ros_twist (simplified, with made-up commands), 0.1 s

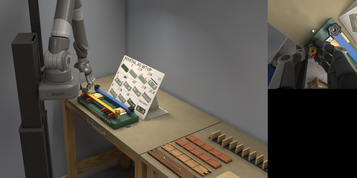R 174 324 106, 0 0 -100, 94 -35 0, 24, tips 0 -24 176, 30 18 177, 0 23 179, -30 18 177. Base. Camera 267 -1865 1053, 9 91 -40, 99 -10 0

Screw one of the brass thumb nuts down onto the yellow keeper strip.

twist: {linear: {x: 0.005, y: 0.008, z: 0.002}, angular: {x: 0.01, y: -0.04, z: -2.05}}
gripper: {position: 0.009}
thumb: {thumb_x: 0.000, thumb_y: 0.010, thumb_z: 0.000}
index: {index_x: 0.000, index_y: 0.000, index_z: 0.000}
middle: {middle_x: 0.000, middle_y: 0.000, middle_z: 0.000}
ring: {ring_x: 0.000, ring_y: 0.000, ring_z: 0.000}
cmd_vel: {linear: {x: 0.000, y: 0.000}, angular: {z: 0.00}}
